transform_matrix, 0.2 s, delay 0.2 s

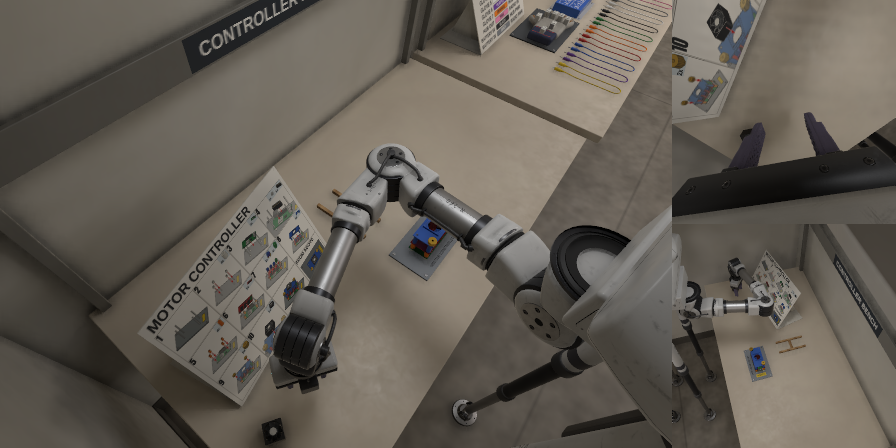R 454 327 102, 0 0 -100, -39 -92 0, 56. Base. Camera 291 412 900, 42 -38 -83, -64 -77 2
matrix: 0.921 -0.390 -0.002 0.454 -0.390 -0.921 -0.002 0.327 -0.001 0.003 -1.000 0.102; gripper: 0.056
base: 0.000 0.000 0.000

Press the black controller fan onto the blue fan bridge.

matrix: 0.921 -0.389 -0.001 0.433 -0.389 -0.921 0.005 0.421 -0.003 -0.005 -1.000 0.079
